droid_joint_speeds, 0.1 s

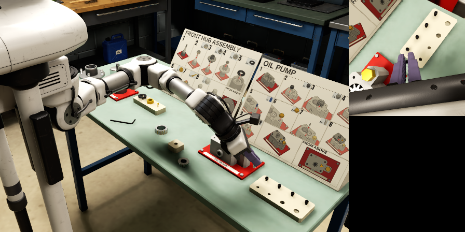R joints -14 87 88 123 128 75 -67, 614 -406 94, 45 -47 -76, -72 -69 0, 6. Torso joints 628. Base. Camera -131 -783 717, 62 59 -51, 69 -72 1

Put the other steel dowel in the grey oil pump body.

[-0.49, 0.06, -0.13, 0.34, -0.10, 0.22, -0.13, 1.00, 0.000, 0.000, 0.000, 0.00]
